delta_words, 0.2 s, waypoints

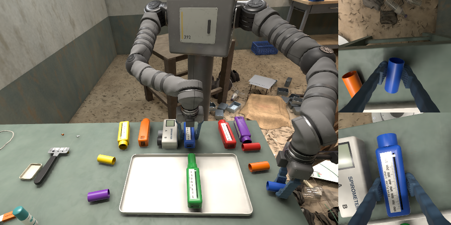R 54 576 595, 1 98 20, 100 0 -5, 43. L 327 581 343, 0 100 0, -27 0 -96, 27. Camera 609, -3 60 80, 100 6 0

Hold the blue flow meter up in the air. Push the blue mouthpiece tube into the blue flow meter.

R up 80 near 10 tipnear 2 cw 7 close 13 L left 10 up 80 away 10 tipnear 1 close 12
